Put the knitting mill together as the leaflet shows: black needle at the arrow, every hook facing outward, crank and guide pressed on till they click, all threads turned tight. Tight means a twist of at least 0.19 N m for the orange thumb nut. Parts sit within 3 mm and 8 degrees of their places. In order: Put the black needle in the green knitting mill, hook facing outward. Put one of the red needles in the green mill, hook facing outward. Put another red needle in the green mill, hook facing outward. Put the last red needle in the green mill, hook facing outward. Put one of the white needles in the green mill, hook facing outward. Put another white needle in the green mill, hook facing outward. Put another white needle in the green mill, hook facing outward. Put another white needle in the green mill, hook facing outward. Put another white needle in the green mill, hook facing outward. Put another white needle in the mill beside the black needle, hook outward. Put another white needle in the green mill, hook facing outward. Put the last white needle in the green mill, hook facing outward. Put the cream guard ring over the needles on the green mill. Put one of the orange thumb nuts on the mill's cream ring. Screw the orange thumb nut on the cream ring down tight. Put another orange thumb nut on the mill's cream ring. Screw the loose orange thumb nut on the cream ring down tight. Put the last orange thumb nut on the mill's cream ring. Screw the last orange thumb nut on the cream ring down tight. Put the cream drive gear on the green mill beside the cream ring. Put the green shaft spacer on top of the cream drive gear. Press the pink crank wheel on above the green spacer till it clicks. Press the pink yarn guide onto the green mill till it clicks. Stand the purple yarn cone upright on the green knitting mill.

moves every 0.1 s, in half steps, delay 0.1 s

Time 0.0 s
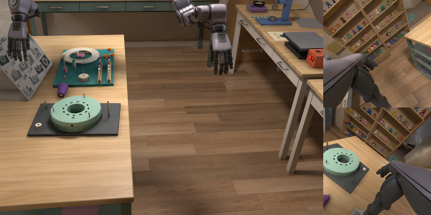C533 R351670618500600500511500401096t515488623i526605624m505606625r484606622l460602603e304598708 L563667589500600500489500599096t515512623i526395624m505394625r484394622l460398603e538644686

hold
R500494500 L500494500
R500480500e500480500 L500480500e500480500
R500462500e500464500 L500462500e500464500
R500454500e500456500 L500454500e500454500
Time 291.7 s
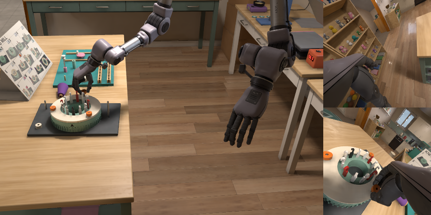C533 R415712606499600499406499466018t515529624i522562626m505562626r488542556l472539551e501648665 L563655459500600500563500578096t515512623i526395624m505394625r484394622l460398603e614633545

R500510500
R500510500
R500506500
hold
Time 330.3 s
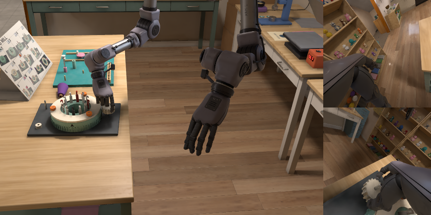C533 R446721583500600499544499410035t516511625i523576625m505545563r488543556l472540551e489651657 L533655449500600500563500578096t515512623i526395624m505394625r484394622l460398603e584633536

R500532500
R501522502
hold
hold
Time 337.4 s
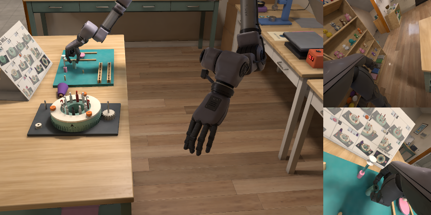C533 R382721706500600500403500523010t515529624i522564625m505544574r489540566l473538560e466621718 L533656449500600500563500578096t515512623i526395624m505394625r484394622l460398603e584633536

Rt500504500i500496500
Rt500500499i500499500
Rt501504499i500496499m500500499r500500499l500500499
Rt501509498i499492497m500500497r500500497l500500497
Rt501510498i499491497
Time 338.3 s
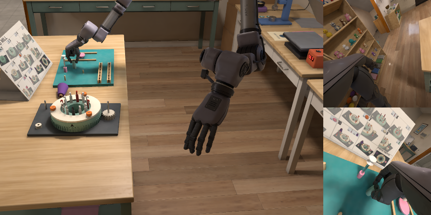C533 R382721706500600500403500523005t514532624i522561625m505544570r489540562l473538556e466621718 L533655449500600500563500578096t515512623i526395624m505394625r484394622l460398603e584633536

R500490500m500500497l500501498
R501474502r500501498
R502452499
R504434492
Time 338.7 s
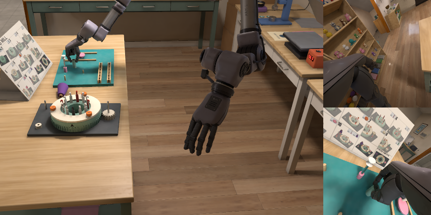C533 R382719706500600500403500523006t515532624i522561626m505544567r489540559l473538553e466619720 L533655449500600500563500578096t515512623i526395624m505394625r484394622l460398603e584633536

R517436463500486500500
R539458424499462498500t501507498i499493497
R556476394499444498500t501508498i499492497m500501499r500501499l500501499
R562484382499438498500t501509498i499491497m500501498
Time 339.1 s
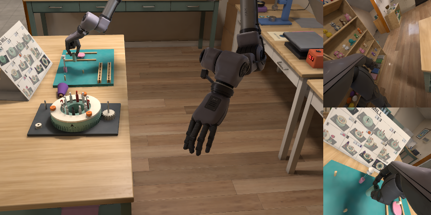C533 R386707698499600500401499512006t515532624i522561626m505544566r488541559l473539553e461604728 L533656450500600500563500578096t515512623i526395624m505394625r484394622l460398603e584633536

R561488383500440500500t502510497i499490497m500501498r500501498l500501498
R560488382500442500500t502511497i499489496m500500498
R555488393499446498500t503511497
R551490400499450498500m500500499
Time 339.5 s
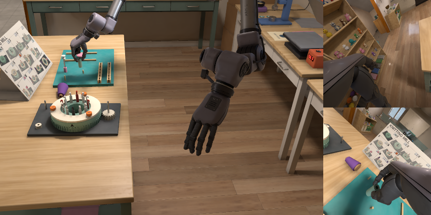C533 R399704674499600501405500470005t514533624i522560625m505545564r488542557l472540551e465606729 L533655449500600500563500578096t515512623i526395624m505394625r484394622l460398603e584633536

R547490406497452500500
R545492412497456500500
R543490416500458500500
R543490416500458500500
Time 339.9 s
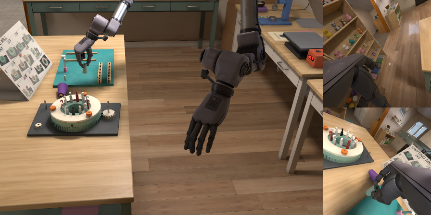C533 R409702654500600500421500439005t515532624i522560625m505545563r488542556l472540551e472615726 L533655449500600500563500578096t515512623i526395624m505394625r484394622l460398603e584633536

R544490411500456500500
R547490408500454500500
R551488400502450499500
R555488395502448499500
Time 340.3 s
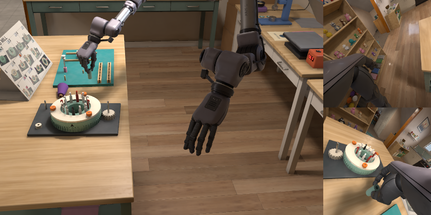C533 R419700635499600500443499418005t515532624i522560625m505545563r488542556l472540551e479627717 L533656449500600500563500578096t515512623i526395624m505394625r484394622l460398603e584633536

R555488390499446498500
R561488383499442498500
R561486383502440499500
R561486381502440499500
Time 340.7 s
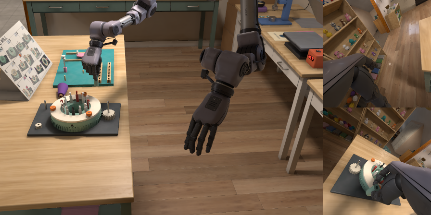C533 R431698613499600500479500402005t515532624i522560625m505545563r488542556l472540551e486641698 L533656449500600500563500578096t515512623i526395624m505394625r484394622l460398603e584633536

R555488390500444497500
R549492402500450497500
R538502427502462499500
R523516461500480500500
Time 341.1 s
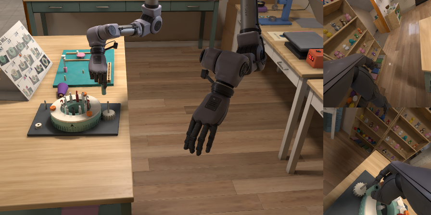C533 R442695590500600500519500402005t515532624i522560625m505545563r488542556l472540551e493651669 L533655449500600500563500578096t515512623i526395624m505394625r484394622l460398603e584633536

R509520486500492500500t503509497i499492497m500500499r500501499l500501500
R502512499t503506499i500495499
Rt502505499i499496499m500500502r500500501l500500501
Rr500499502l500499502
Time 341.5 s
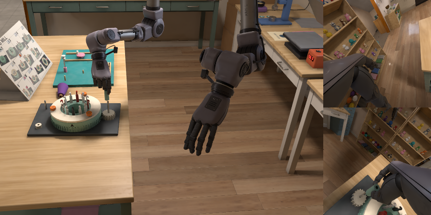C533 R445698584500600499528500404006t515532624i522561625m505545562r488543556l472540551e494651661 L533656449500600500563500578096t515512623i526395624m505394625r484394622l460398603e584633536

Rt501504499m500499503r500499503
Rr500499502
hold
hold
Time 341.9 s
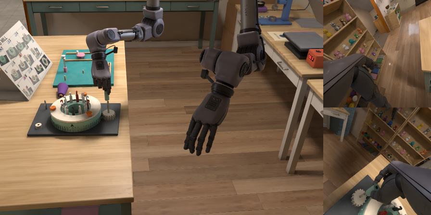C533 R445698584500600500528500404006t516532624i522561626m505544566r488542559l472540553e494651662 L533656449500600500563500578096t515512623i526395624m505394625r484394622l460398603e584633536

R500504500
R503506500494500499500
R504508502492500499500
R502510503
R502512499
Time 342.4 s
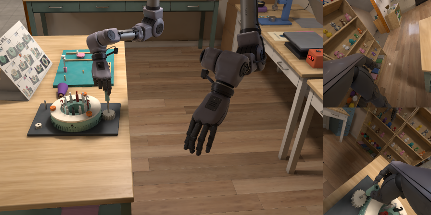C533 R446699584500600497528497404006t516532624i522561626m505544566r488542559l472540553e494651663 L533656449500600500563500578096t515512623i526395624m505394625r484394622l460398603e584633536

R500512497
R500512500
R500512500
R500510500
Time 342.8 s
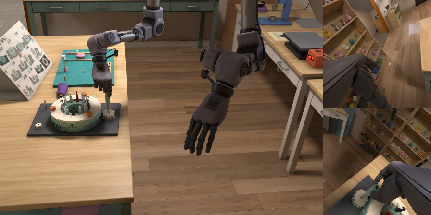C533 R446702584500600496528496404006t516532624i522561626m505544566r488542559l472540553e494651664 L533655449500600500563500578096t515512623i526395624m505394625r484394622l460398603e584633536

hold
hold
hold
R500522500
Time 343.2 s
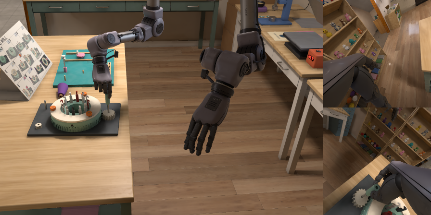C533 R446703584500600496528496404006t516532624i522561626m505544566r488542559l472540553e494651664 L533656449500600500563500578096t515512623i526395624m505394625r484394622l460398603e584633536

R500546500
R500552500
R500544500t500506498i500494498m500500501
R500532500t500505498i500495498
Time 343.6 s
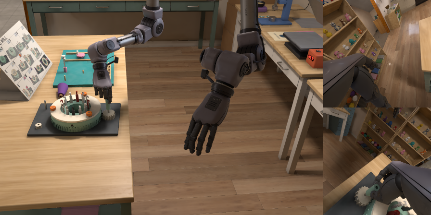C533 R446711584501600496528496404006t516532624i522561626m505544566r488542559l472540553e494651663 L533655449500600500563500578096t515512623i526395624m505394625r484394622l460398603e584633536

R500522500t500505499
R500510500l500499501
R500504500
hold
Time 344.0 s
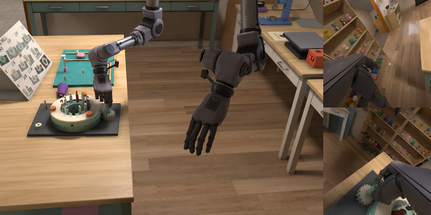C533 R446715584500600496528496404006t515532624i522561625m505544567r488542559l473539554e493651662 L533656449500600500563500578096t515512623i526395624m505394625r484394622l460398603e584633536

hold
Rt501502499i500498499
Rt500499500i500499500
Ri500501500
Rt500499500
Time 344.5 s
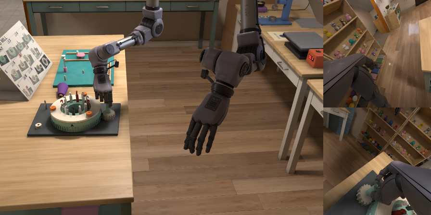C533 R446715584500600496528496404007t515531624i522562625m505544567r488542559l473539554e493651662 L533656449500600500563500578096t515512623i526395624m505394625r484394622l460398603e584633536

Rt500499500i500501500
Rt500499500i500501500
Rt500496500i500504500
Rt500495500m500500501r500500501l500500501
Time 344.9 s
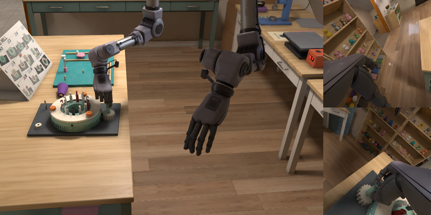C533 R446715584500600496528496404009t515530624i522563625m505544567r488542559l473539554e493651662 L533655449500600500563500578096t515512623i526395624m505394625r484394622l460398603e584633536

Rm500500504r500499504l500499503
Ri500502500m500500505r500499505l500499504
R500488500m500500505r500499505l500499504
R500470500
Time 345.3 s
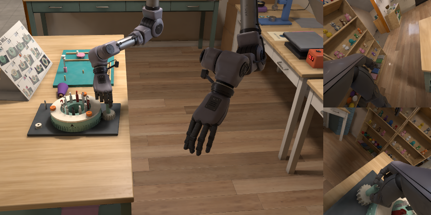C533 R446715584500600496528496404015t515525624i522567625m505544571r489541563l473538557e493651662 L533656449500600500563500578096t515512623i526395624m505394625r484394622l460398603e584633536

R498446507500502500500m500500502
R493424518500506500500r500500501
R482430546500520500500t500497500i500504500m500500501
R469466583502544499500t501493500i501507500
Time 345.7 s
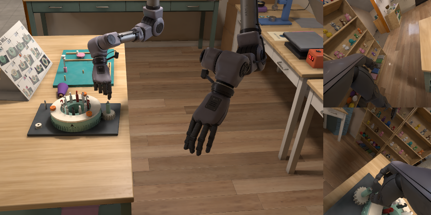C533 R445702587500600496525496403016t515525624i522568625m505544574r489540565l473537559e494651665 L533655449500600500563500578096t515512623i526395624m505394625r484394622l460398603e584633536

R460496611502562499500t500490500i501510500
R454508623502568499500t500489500i501511500
R454512620500566500500t500489500i501511500
R454512616500562500500t500491500i501509500
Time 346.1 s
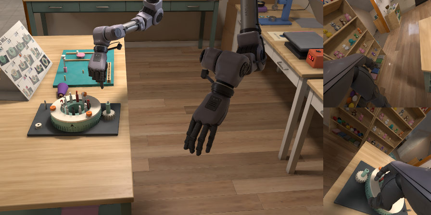C533 R436701609499600497482497402033t515514624i523580625m505544574r489540566l473537559e493645690 L533656450500600500563500578096t515512623i526395624m505394625r484394622l460398603e584633536

R457512611500558500500
R460510601501554502500i500502500
R464510593501550502500
R466510592501550502500
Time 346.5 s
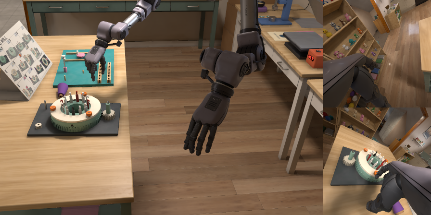C533 R428703631499600498444498417044t515506624i524587625m505544574r489540566l473537559e491633711 L533655449500600500563500578096t515512623i526395624m505394625r484394622l460398603e584633536

R467510586501546502500
R469510583501544502500
R469510580501542502500
R469508583501544502500
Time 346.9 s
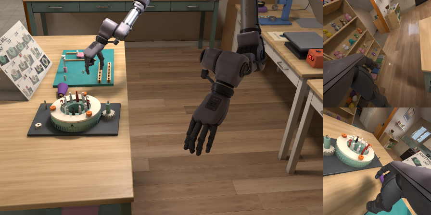C533 R421704649498600499421498439044t515506624i524587625m505544574r489540566l473537559e487624722 L533655449500600500563500578096t515512623i526395624m505394625r484394622l460398603e584633536

R467510586500546500500
R464510593500550500500
R460510601500554500500
R458510608500558500500
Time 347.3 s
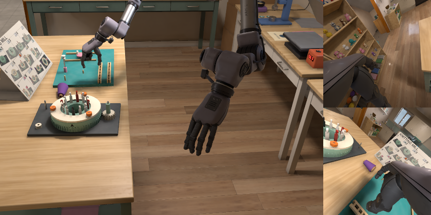C533 R414706668498600500405498469044t515506624i524587625m505544574r489540566l473537559e481614728 L533656449500600500563500578096t515512623i526395624m505394625r484394622l460398603e584633536

R455510618500564500500
R454510623500568500500
R453512622500566500500
R453512622502566499500
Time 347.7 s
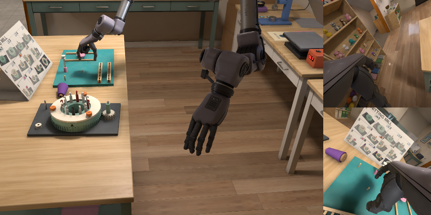C533 R405708692499600500401499515044t515506624i524587625m505544574r489540566l473537559e473606732 L533656449500600500563500578096t515512623i526395624m505394625r484394622l460398603e584633536

R454510620502566499500
R452510624502568499500
R452512624500568500500
R454512620500566500500
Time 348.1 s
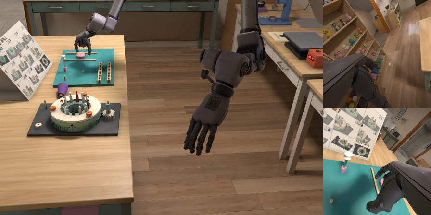C533 R394711718499600500419499558044t515506624i524587625m505544574r489540566l473537559e466603731 L533656449500600500563500578096t515512623i526395624m505394625r484394622l460398603e584633536

R459512612502562499500
R462510600500556497500
R473514572499540498500
R485522541500522500500
